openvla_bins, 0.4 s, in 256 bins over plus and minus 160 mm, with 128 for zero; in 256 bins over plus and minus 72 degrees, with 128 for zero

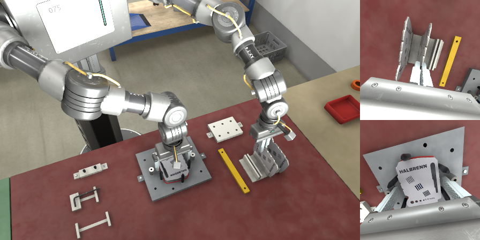R -27 153 976, -2 61 79, -92 29 -25, 110. L 303 101 974, 5 73 68, -92 30 -25, 4. Camera 911, 2 -61 -79

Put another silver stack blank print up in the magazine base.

129 128 128 128 128 128 255 128 126 126 128 128 128 0
